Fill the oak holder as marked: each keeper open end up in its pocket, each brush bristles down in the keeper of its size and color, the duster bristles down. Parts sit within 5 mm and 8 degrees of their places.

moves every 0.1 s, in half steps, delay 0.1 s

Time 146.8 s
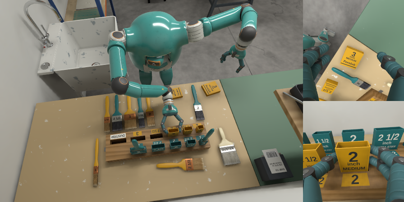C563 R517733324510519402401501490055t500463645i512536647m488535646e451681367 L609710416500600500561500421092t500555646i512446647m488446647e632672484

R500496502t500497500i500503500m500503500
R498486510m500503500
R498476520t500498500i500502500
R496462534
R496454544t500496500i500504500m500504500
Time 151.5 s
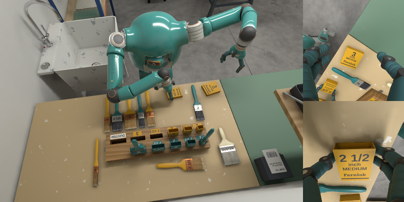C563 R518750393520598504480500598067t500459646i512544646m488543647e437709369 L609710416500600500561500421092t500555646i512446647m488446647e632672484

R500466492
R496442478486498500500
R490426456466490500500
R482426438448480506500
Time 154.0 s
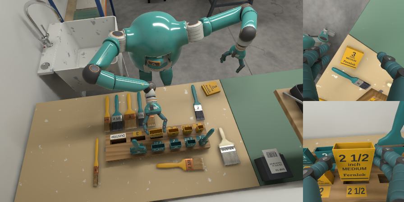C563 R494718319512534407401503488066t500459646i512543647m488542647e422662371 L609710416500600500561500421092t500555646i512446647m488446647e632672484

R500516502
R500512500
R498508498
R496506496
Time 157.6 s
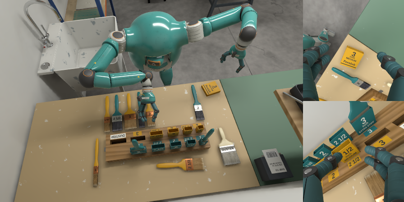C563 R483721337501554416419549531042t500470646i512529647m488529647e412670372 L609710416500600500561500421092t500555646i512446647m488446647e632672484

R442500528542566436500t500501500i500499500m500499500e434496532
R438502530542570440500t500504500i500498500m500498500e436500536
R436506534540574446500t500500501i500499501m500499501e436502538
R432504536538576450500t500502500i500498500m500498500e434500546
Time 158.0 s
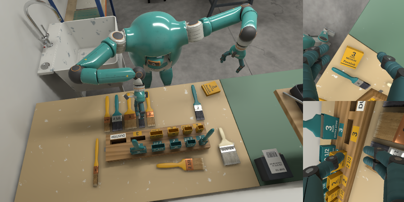C563 R471721344497578438474559576036t500474645i512526646m488527646e398670379 L609710416500600500561500421092t500555646i512446647m488446647e632672484

R430506540538578454500t500499500i500499500m500499500e434494552
R426510542538582458500e436492560
R426512542536584466500e442492560
R426512544536586472500e448488562
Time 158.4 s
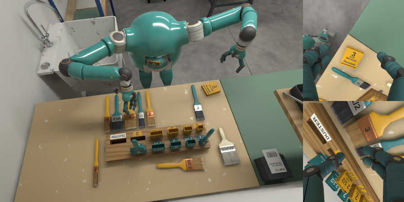C563 R456723353498593464541533585034t500474645i512525646m488525646e384669390 L609710416500600500561500421092t500555646i512446647m488446647e632672484

R428514544534588478500
R430518544530588484500
R432528544524582488500
R438536542516570494500
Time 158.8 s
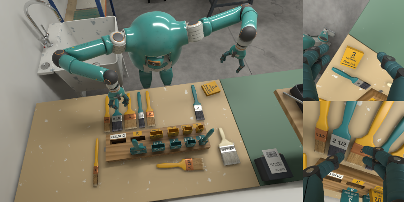C563 R442725362500599486586507551034t500474645i512525646m488525646e373667404 L609710416500600500561500421092t500555646i512446647m488446647e632672484

R458542530506542498500
R476544516500516500500
R490528506498504500500
hold
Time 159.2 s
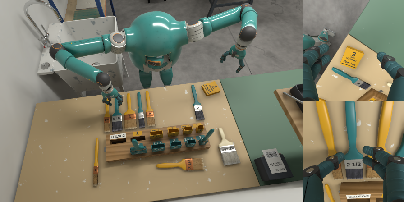C563 R430735371500600495599500511034t500474645i512525646m488525646e368667414 L609710416500600500561500421092t500555646i512446647m488446647e632672484

hold
R500512502
R500524504
R500538506
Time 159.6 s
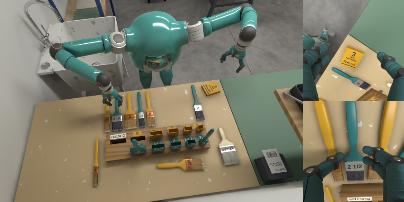C563 R430737371501600495599500510034t500474645i512525646m488525646e368667414 L609710416500600500561500421092t500555646i512446647m488446647e632672484

R500546504
R500546502
R500540502t500503500i500498500m500497500
R500530500t500504499i500497499
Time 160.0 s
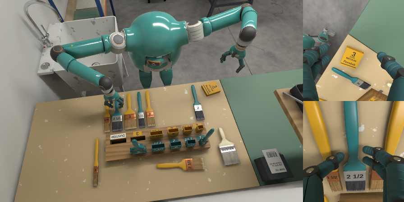C563 R430746372500600495599500511034t500474645i512525646m488525646e368670413 L609710416500600500561500421092t500555646i512446647m488446647e632672484

R500522500t500502500i500498500m500498500
R500512500t500504499i500497499m500497499
Rt500500501i500500501m500500501
Rt500503499i500499500m500497499
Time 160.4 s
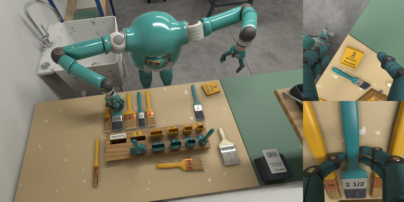C563 R430750372501600495599500510028t500477645i512522646m488522646e368671411 L609710416500600500561500421092t500555646i512446647m488446647e632672484

Rt500510497i500493499m500492498
Rt500518493i500486496m500485495
Rt500520492i500483495m500484495
Rt500518492i500484495m500485495
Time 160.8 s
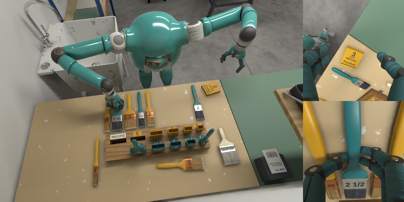C563 R430750372501600495599500510018t500483643i512520645m488517645e368671411 L609710416500600500561500421092t500555646i512446647m488446647e632672484

Rt500518492i500484495m500485495
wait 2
R500478498
R506452492
R522426480494490502500
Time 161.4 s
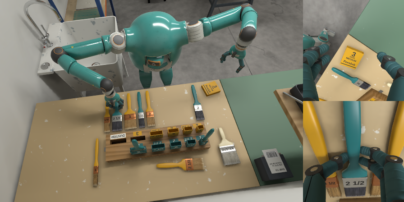C563 R430749372501600495599500510017t500483644i512519645m488517646e368671412 L609710416500600500561500421092t500555646i512446647m488446647e632672484

R536412466488476504500
R548408456478460510500e524482462
R554414452468448516500
R558422450462442526500
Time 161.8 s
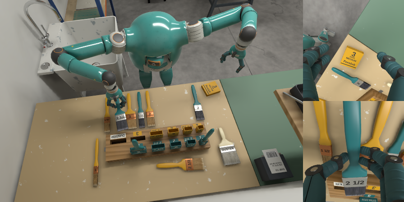C563 R439729363498598483594508532017t500483644i512519645m488517646e371668407 L609710416500600500561500421092t500555645i512446647m488446647e632672484

R560428448462440534500
R562430444464440540500
R562434444466442544500
R564438444470444550500
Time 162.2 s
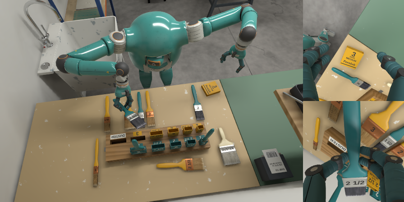C563 R450715353489590457570538560017t500483644i512518645m488517646e383666392 L609710416500600500561500421092t500555646i512446647m488446647e632672484

R564440444472446556500
R562444446474448558500e582464458
R560446446474448562500e572444476
R556448448476450564500
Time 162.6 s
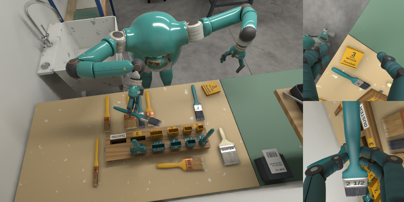C563 R463702339479572433520570569017t500483644i512518645m488517646e401661380 L609710416500600500561500421092t500555646i512446647m488446647e632672484

R556450448476450566500
R554456450476452570500
R550458450474454572500
R550462450472456574500
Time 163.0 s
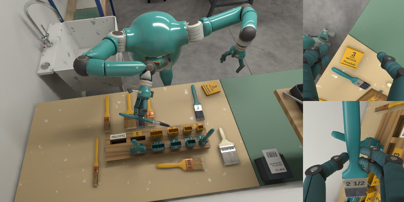C563 R477689326479543412451573548017t500483644i512518645m488517646e414653376 L609710416500600500561500421092t500555646i512446647m488446647e632672484

R548464452472458576500e532474502
R546468452474460580500e528470506
R546472450476462580500
R544482446480464574500
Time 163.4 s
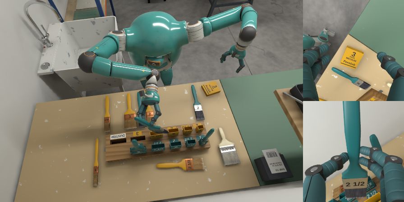C563 R486682316489518402411543518017t500483644i512519645m488517646e422647377 L609710416500600500561500421092t500555646i512446647m488446647e632672484

R540494446486466564500
R528512456490476540500
R514526470496486518500m500484493
R506524484
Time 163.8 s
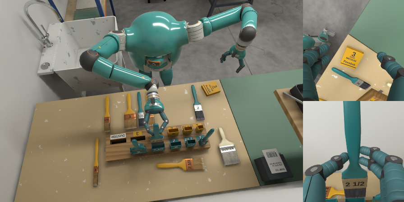C563 R495681304508505400400498492017t500483644i512519645m488516646e424645377 L609710416500600500561500421092t500555646i512446647m488446647e632672484

R502508494500498500500
hold
hold
R500508500502500498500
R502516500504502498500
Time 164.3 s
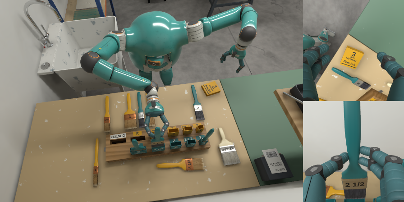C563 R496683303510505401401497490017t500483644i512519645m488516645e425647376 L609710416500600500561500421092t500555646i512446647m488446647e632672484

R502518500
R502518500
R500522500
R500524500
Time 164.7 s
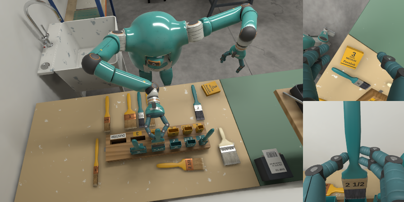C563 R496687303509507401400498491017t500483644i512519645m488516645e426649375 L609710416500600500561500421092t500555646i512446647m488446647e632672484

R500532500
R500540500
R500548500
R500550500
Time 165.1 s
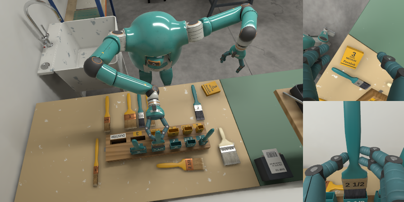C563 R496692303509507401400498491017t500483644i512519645m488516645e427653373 L609710416500600500561500421092t500555646i512446647m488446647e632672484

R502542502
R502536502
R500534500
R500532500
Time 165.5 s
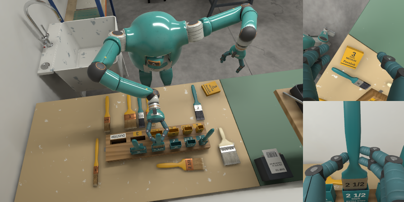C563 R496703303509507401400498491017t500483644i512519645m488516645e429658370 L609710416500600500561500421092t500555646i512446647m488446647e632672484

R500528500
R500522500
R500518500
R500514500
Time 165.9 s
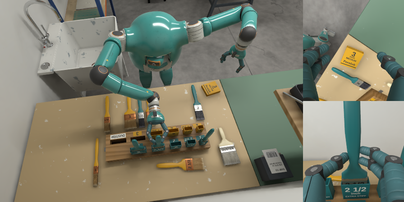C563 R496709303509507401400498491017t500483644i512518645m488516645e431662369 L609710416500600500561500421092t500555646i512446647m488446647e632672484

R500508500
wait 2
Rt500509497i500492498m500492498
Rt500499500i500499500m500499500
Rt500499500i500501500m500501500
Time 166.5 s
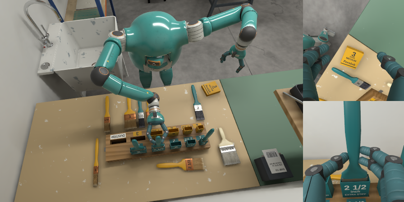C563 R496711303509507401400498491018t500483644i512519646m488517646e431664369 L609710416500600500561500421092t500555646i512446647m488446647e632672484

Rt500498500i500503500m500503500
Rt500497500i500504500m500504500
hold
Rm500503500
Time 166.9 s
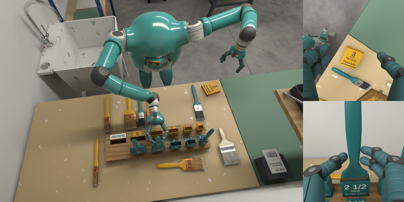C563 R496711303509507401400498491025t500480644i512522646m488520646e431664369 L609710416500600500561500421092t500555646i512446647m488446647e632672484

Rt500497501m500503500
Rt500496501i500501500m500503500
hold
R500498510
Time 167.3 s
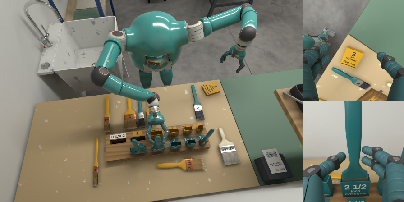C563 R496711303509507401400498491031t500476645i512524646m488523646e431664369 L609710416500600500561500421092t500555646i512446647m488446647e632672484

R498494526i500501500m500501500e502488502
R496490542t500499500
R494488556
R488482558502502498500t500499500m500501500 L494506496498504502500
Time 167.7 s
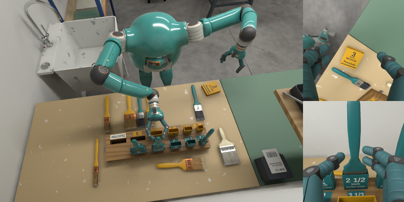C563 R496710310509507401400498491033t500475645i512525646m488525646e431662369 L609710416500600500561500421092t500555646i512446647m488446647e632673484

R480486550508504496500 L482520488496510506500
R468486546520510484500 L470536474492520512500
R450484548536518466500 L458554462490532518500
R436484548546526450500 L450568456490538520500
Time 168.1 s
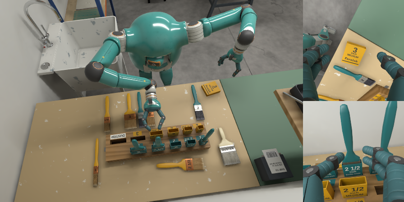C563 R490707321505517402400508496034t500474645i512525646m488525646e426658371 L604716412493600496551500414092t500555645i512446647m488446647e632672484

R432486546550532438500 L450572456490536518500
R432490542550540434500 L462566466492526514500
R432490540548548434500e422484542 L478556480496514508500
R432492540544554436500 L492538492
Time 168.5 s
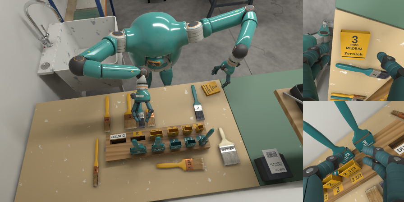C563 R475705332496552414417547532034t500474645i512525646m488525646e408655378 L594730403480598494530500405092t500555646i512446647m488446647e634670477

R428492542540558438500 L498516500e502504498
R424498544540562442500 L500504502
R422496548538566446500
R420498550536568450500
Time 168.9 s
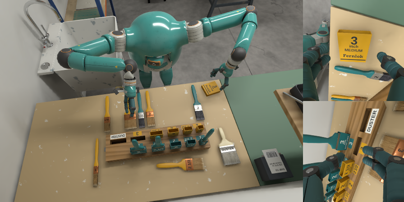C563 R459704342492577437467558575034t500474645i512525646m488525646e392653389 L594734403480598494530500405092t500555646i512446647m488446647e634669476

R418498552534572454500
R416498554534574460500 L500500500
R416500556532574464500
R414502560530578468500
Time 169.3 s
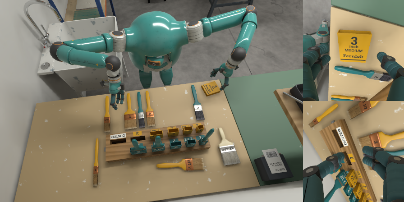C563 R441703354493592462530538587034t500474645i512525646m488525646e378655403 L594734403480598494530500405092t500555646i512446647m488446647e634669476

R414504562528578472500
R418506562526580476500
R418508562528582482500
R422510564526584486500
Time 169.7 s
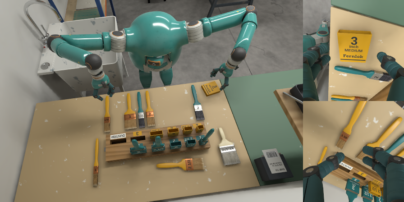C563 R423705368497599485581511557034t500474645i512525646m488525646e368658420 L594734403480598494530500405092t500555646i512446647m488446647e634669476

R426512564522586490500
R428512566518582496500e480524576
R430514566512574498500e484530582
R444514560504556500500
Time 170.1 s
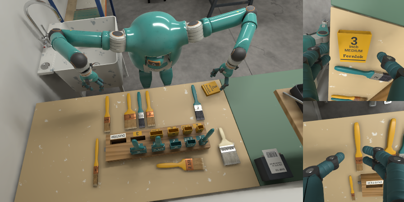C563 R409707381499600500600500507034t500474645i512525646m488525646e363662437 L594734403480598494530500405092t500555646i512446647m488446647e634670476

R458514548498534500500
R474510530496516500500
R490504514
hold
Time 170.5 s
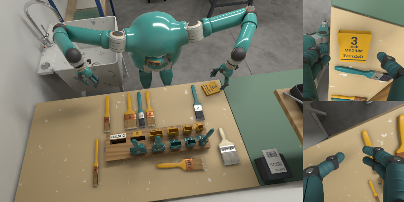C563 R400709392501600500597499477034t500474645i512525646m488525646e361667453 L594734403480598494530500405092t500555646i512446647m488446647e634670476

hold
R500500498
hold
L500502500
L500512498
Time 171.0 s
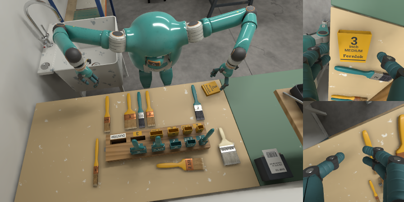C563 R400709392500600500597500477034t500474645i512525646m488525646e361667454 L594734403480598494530500405092t500555645i512446647m488446647e634670476

L498524498
L498536498500500498500
L498546498
L498548500
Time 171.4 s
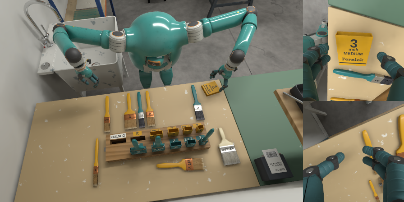C563 R400709392500600500597500477034t500474645i512525646m488525646e361667454 L594738403480598494530500405092t500555646i512446647m488446647e634669474

L500540500
L500530500
L500522500
L500512500
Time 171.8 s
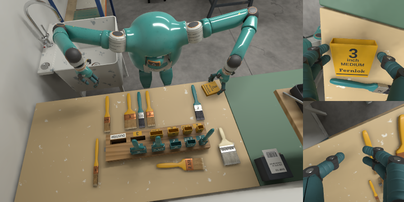C563 R400709392500600500597500477034t500474645i512525646m488525646e361667454 L593747402480598494530500405092t500555646i512446647m488446647e635668471

hold
hold
Lt500494500i500504500m500504500
Lt500488500i500512500m500512500
hold
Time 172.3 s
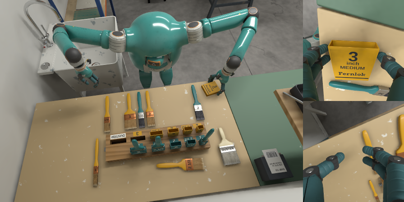C563 R400709392500600500597500477034t500474645i512525646m488525646e361667454 L593749402480598494530500405090t500554646i512446647m488447647e635668471

Lt500499500i500501500m500501500
Lt500497500i500499500m500501500
hold
Lt500494500i500503500m500504500
Lt500494500i500504500m500505500
hold
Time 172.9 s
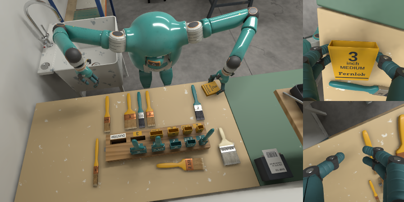C563 R400709392500600500597500477034t500474645i512525646m488525646e361667454 L593749402480598494530500405080t500548646i512451647m488451646e635668471

L498496500500502500500i500504500
L492480494
L482460486500504500500m500505500
L456448470500514500500
L432446452500526500500
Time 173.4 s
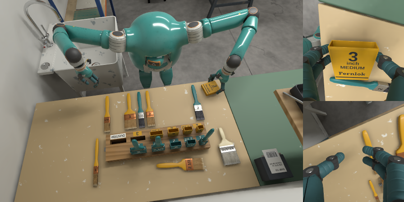C563 R400709392500600500597500477034t500474645i512525646m488525646e361667454 L592745401480598494528500404079t500548646i512452646m488452646e635667470

L414450442494536498500
L404458439486542498500
L400464439480546496500e471458394
L398468439476546494500e461454396
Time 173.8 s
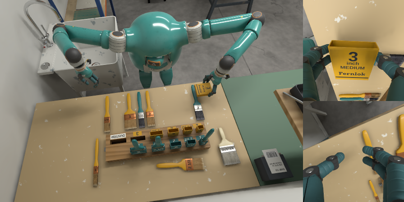C563 R400709392500600500597500477034t500474645i512525646m488525646e361667454 L574734390481598495503495400079t500548646i512452646m488452646e633661449

L398472439472544494500e453458402
L396476439470544494500
L396476439470542492500
L398478441470538490500
